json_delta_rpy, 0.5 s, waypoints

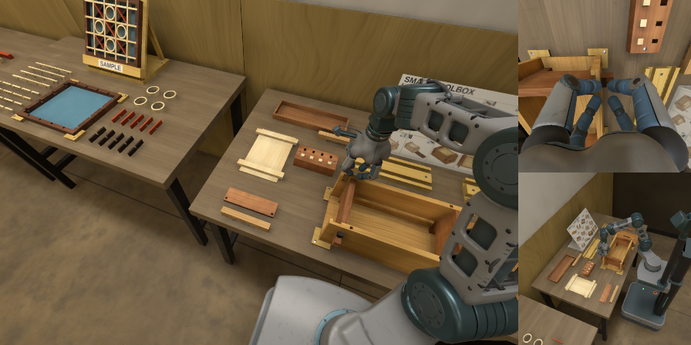R 524 68 963, 3 -1 -100, 69 -72 2, 24, tips 0 -20 157, 21 0 157, 0 22 157, -21 0 157. Base. Head 22 54. Camera 8 190 1544, 54 22 -81, 37 -93 0

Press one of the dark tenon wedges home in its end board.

{"arm": {"position": {"x": 0.6, "y": -4.1, "z": 10.9}, "rotation": {"roll": 0.0, "pitch": 0.0, "yaw": 3.0}, "grip": 0.41, "thumb": {"thumb_x": 0.0, "thumb_y": -27.5, "thumb_z": 1.4}, "index": {"index_x": 26.7, "index_y": 0.0, "index_z": 1.2}, "middle": {"middle_x": 0.0, "middle_y": 25.1, "middle_z": 1.2}, "ring": {"ring_x": -26.3, "ring_y": 0.0, "ring_z": 0.8}}}
